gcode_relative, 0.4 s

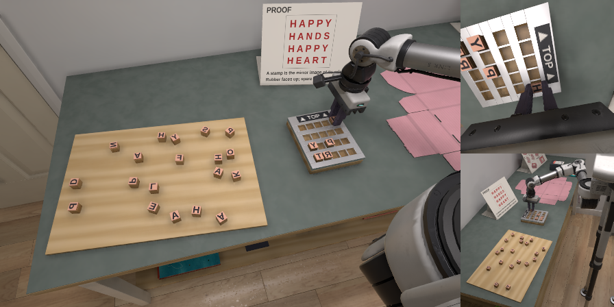R 667 -202 48, 0 1 -100, 100 -1 0, 19. Base. Camera 244 208 612, 55 -13 -83, -24 -97 0

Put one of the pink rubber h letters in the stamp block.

G91 G1 X0.0 Y0.0 Z0.0 A0.0 B0.0 C0.0 S33.7
